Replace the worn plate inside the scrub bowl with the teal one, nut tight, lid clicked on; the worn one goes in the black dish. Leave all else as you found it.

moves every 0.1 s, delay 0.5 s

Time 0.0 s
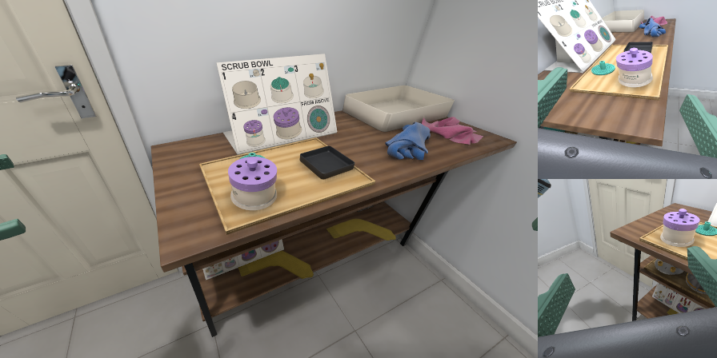C537 R568556279411517542538477590110e636572185 L413554309577509563558530424110e368599216

hold
R500497500e499506502 L500497500
R500491500e496513507 L500490500e497488497
R500483500501500500500e494512511 L500482499e495477495
R500477500e495507513 L500476499501500500500e494472495
R500474499e496503515 L500474500e494471498
R500475500e497499514 L500475500e495473499
R500479500e497495511 L500478500e498476499
R500481500e496494509 L500481500e499478498
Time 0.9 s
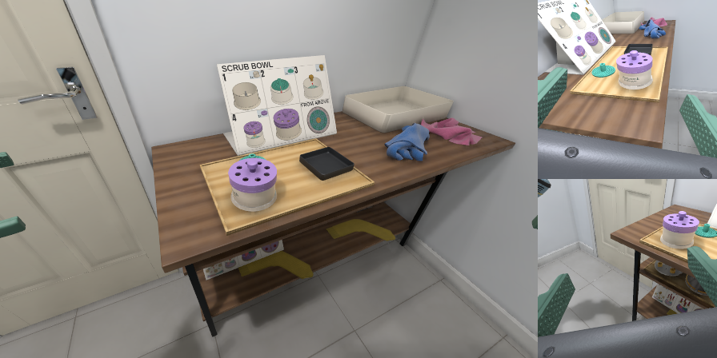C537 R568555279411517542538477590110e635578187 L413553310577509563558530424110e368599216

R500481500e495494509 L500481500e499478498
R500481500e494495510 L500482500e499477497
R500486501e492497509 L500487501499500500500e500479495
Re491503508 Le500486495
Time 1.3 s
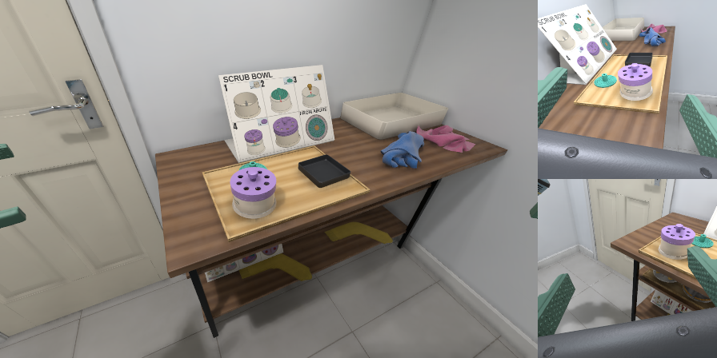C537 R568553281411516542538476590110e633588195 L413551312577509563558531425110e365596217

R499499501499500500500 L500500501
R500500500
hold
L500499499
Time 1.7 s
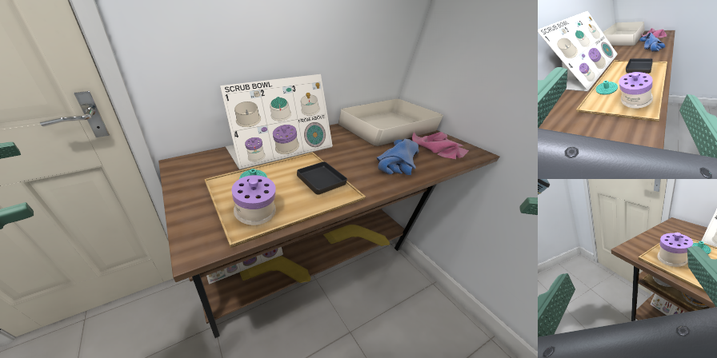C537 R568554284411516542538476590110e631595202 L413552315577509563558531425110e364595219

hold
B502498500
B507494500
B513488500
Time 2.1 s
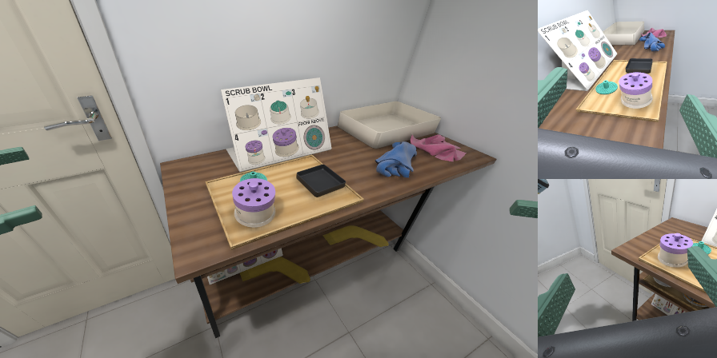C537 R568556285411517542538477590110e629598205 L413555316577509563558530424110e364594219

R501501502 B518483500
B523478500
B528474500
B532471500
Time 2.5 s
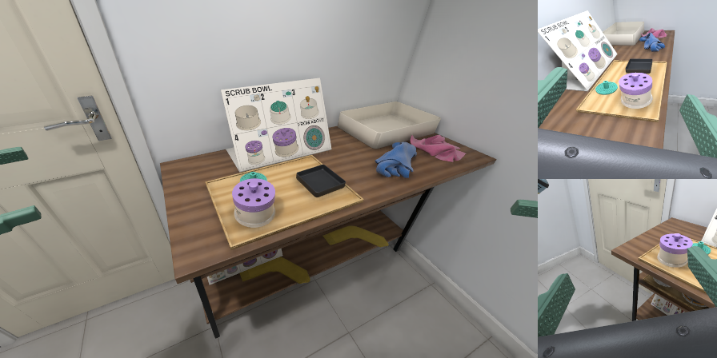C537 R568556285411517542538477590110e629598205 L413554316577509563558530424110e364594219

B535468500
B537465500
B538464500
B540463500
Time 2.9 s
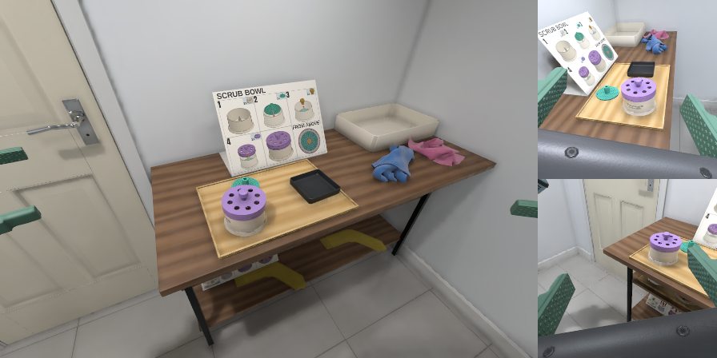C537 R568556285411517542538477590110e628598203 L413554316577509563558530424110e363595217

B540463500
B539464500
B537465500
B535467500
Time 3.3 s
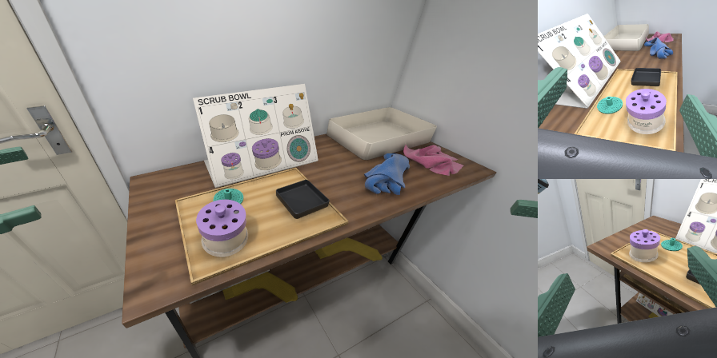C537 R568556285411517542538477590110e627598203 L413554316577509563558530424110e362594216

B532470500
B528474500
B523479500
B518483500
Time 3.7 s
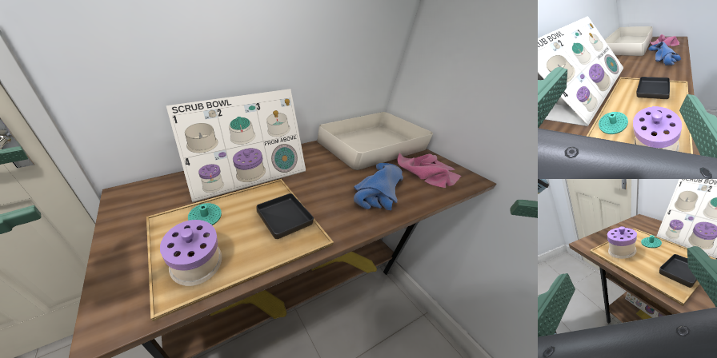C537 R568556285411517542538477590110e627598202 L413554316577509563558530424110e362594216

B513488500
B508493500
hold
hold
